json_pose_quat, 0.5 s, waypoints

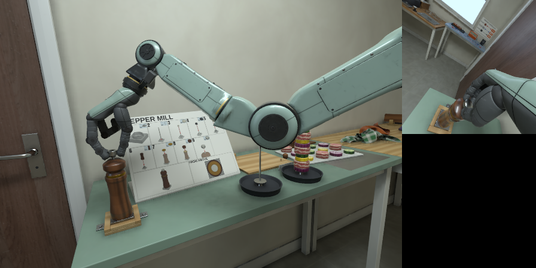R 810 133 201, 0 1 -100, 81 59 1, 16, tips 20 39 148, 30 74 150, 8 73 149, -13 51 68. Base. Camera 404 488 325, 40 -90 -19, -92 -39 -6
{"arm": {"position": [0.810, 0.133, 0.201], "rotation": [0.001, -0.451, -0.892, -0.003], "gripper": 0.016, "thumb": [0.020, 0.039, 0.148], "index": [0.030, 0.074, 0.150], "middle": [0.008, 0.073, 0.149], "ring": [-0.013, 0.051, 0.068]}, "base": [0.000, 0.000, 0.000]}

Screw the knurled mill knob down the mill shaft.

{"arm": {"position": [0.810, 0.135, 0.201], "rotation": [0.001, -0.782, -0.623, 0.000], "gripper": 0.001, "thumb": [0.021, 0.052, 0.144], "index": [0.029, 0.067, 0.148], "middle": [0.007, 0.066, 0.147], "ring": [-0.013, 0.052, 0.067]}}
